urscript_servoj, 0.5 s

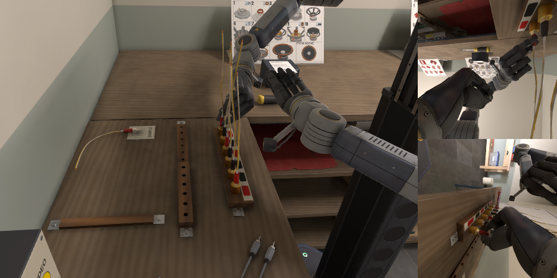R joints 104 79 -139 119 -41 29 9, 302 -179 65, 73 31 -61, -39 92 0, 1, tips 15 35 124, 16 57 125, 7 45 63, -10 42 56, -22 42 51. L joints -50 -25 -4 120 79 -39 136, 196 -151 196, 34 -82 46, 48 57 66, 0, tips 15 -41 123, 22 -51 126, 4 -50 125, -12 -51 122, -27 -53 109. Torso joints 631. Base. Camera 466 542 493, -14 -82 -56, -99 15 3
servoj([1.8181, 1.3718, -2.4215, 2.0827, -0.7188, 0.5118, 0.1545]) # right
rq_move(253) # right
set_thumb([0.015, 0.035, 0.124]) # right
set_index([0.016, 0.057, 0.125]) # right
set_middle([0.007, 0.045, 0.063]) # right
set_ring([-0.010, 0.042, 0.056]) # right
set_little([-0.022, 0.042, 0.051]) # right
servoj([-0.8656, -0.4300, -0.0619, 2.0921, 1.3836, -0.6822, 2.3813]) # left
rq_move(255) # left
set_thumb([0.015, -0.041, 0.123]) # left
set_index([0.022, -0.051, 0.126]) # left
set_middle([0.004, -0.050, 0.125]) # left
set_ring([-0.012, -0.051, 0.122]) # left
set_little([-0.027, -0.053, 0.109]) # left
set_torso([0.631])
set_base([0.000, 0.000, 0.0000])

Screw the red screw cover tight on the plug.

servoj([1.5795, 1.3940, -2.2648, 1.8814, -0.6743, 0.9036, 0.0776]) # right
rq_move(238) # right
set_thumb([0.015, 0.031, 0.124]) # right
set_index([0.016, 0.061, 0.126]) # right
set_middle([0.007, 0.045, 0.062]) # right
set_ring([-0.009, 0.042, 0.056]) # right
set_little([-0.021, 0.042, 0.051]) # right
servoj([-0.8651, -0.4287, -0.0604, 2.0911, 1.3844, -0.6841, 2.3821]) # left
set_thumb([0.015, -0.044, 0.123]) # left
set_index([0.021, -0.048, 0.125]) # left
set_middle([0.005, -0.049, 0.124]) # left
set_base([0.000, 0.000, -0.0001])
